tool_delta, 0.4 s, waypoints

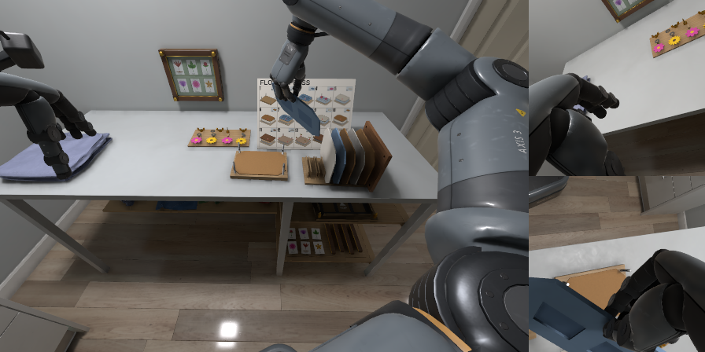R 84 226 580, 26 85 47, -74 48 -46, 0, tips 16 39 123, 24 54 125, 6 55 124, -13 42 57. L -317 193 272, 0 100 0, 37 0 -93, 96, tips 17 13 122, 29 -106 123, 6 -107 125, -18 -107 121. Base. Head -22 43. Camera 549, 0 69 73, 100 0 0

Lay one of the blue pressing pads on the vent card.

R493567526523476462501t505528487i499484493m500488494r500500500 L500500500 B500500500
